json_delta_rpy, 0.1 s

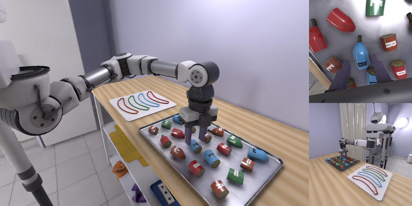R 654 -197 51, 0 0 -100, 98 -22 0, 44. Base. Camera 326 -458 379, 49 76 -43, 84 -55 -2

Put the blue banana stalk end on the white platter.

{"arm": {"position": {"x": 0.2, "y": -0.5, "z": -7.7}}}
